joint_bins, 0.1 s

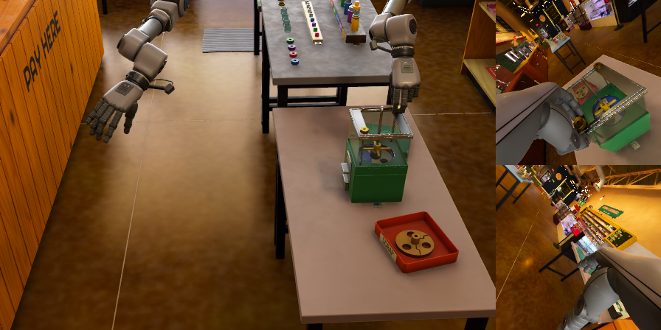R joints 25 6 67 156 37 -161, 685 -275 285, 31 -29 -90, 92 -15 37, 96, tips 15 -12 123, 26 105 124, 5 106 125, -16 106 122, -40 102 103. L joints -34 38 112 9 -43 40, 326 446 252, 0 -1 -100, -97 -23 0, 33, tips 15 -23 125, 23 -71 125, 5 -71 125, -11 -40 66, -27 -38 59. Torso joints 672. Base. Camera 1971 382 1179, -79 -18 -58, -22 98 -1

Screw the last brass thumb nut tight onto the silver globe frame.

128 128 128 128 128 128 255 128 128 128 128 128 128 128 128 128 128 128 128 128 128 128 129 129 129 129 127 128 88 128 128 128 128 128 128 128 128 128 128 128 128 128 128 128 128 128 128 128
